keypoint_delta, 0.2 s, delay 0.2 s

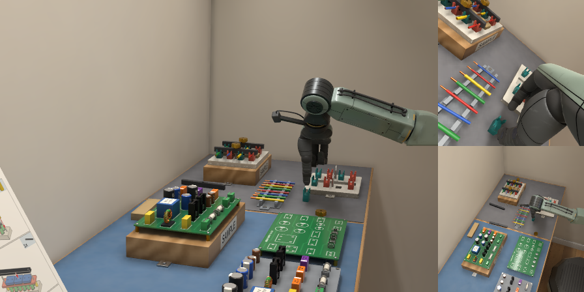R 245 400 1514, 0 100 0, 22 0 98, 20, tips 19 29 149, 20 84 150, 8 52 89, -13 48 79. Base. Camera 1320, 0 21 98, 100 -2 0

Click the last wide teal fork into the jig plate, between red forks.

R500509500497500505502500495t500500500i500499500m500500500r500500500 B500500500
